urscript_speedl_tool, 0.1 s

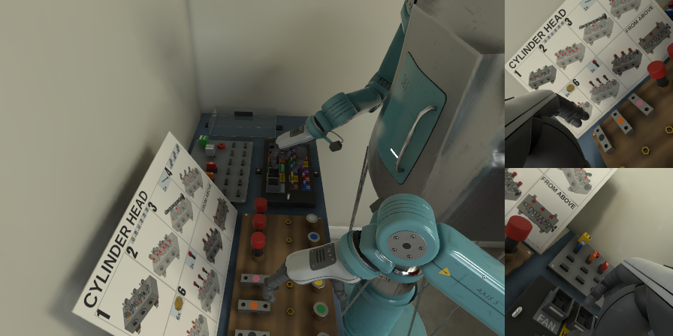R 93 570 684, -8 100 1, -98 -9 16, 22, tips 15 21 124, 15 73 125, 7 44 70. L 90 500 266, 3 100 0, 100 -3 -8, 96, tips 15 12 123, 21 -106 124, 4 -106 125. Base. Camera 647, 0 64 77, 100 0 0

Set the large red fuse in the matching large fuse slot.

speedl(in_tool([-0.032, 0.229, 0.014, 0.03, 0.04, -0.08]), a=5) # right
rq_move(194) # right
set_thumb([0.000, 0.000, 0.000]) # right
set_index([0.000, 0.000, 0.000]) # right
set_middle([0.000, 0.000, 0.000]) # right
speedl(in_tool([0.000, 0.000, 0.000, 0.00, 0.00, 0.00]), a=5) # left
rq_move(0) # left
set_thumb([0.000, 0.000, 0.000]) # left
set_index([0.000, 0.000, 0.000]) # left
set_middle([0.000, 0.000, 0.000]) # left
set_base([0.000, 0.000, 0.00])
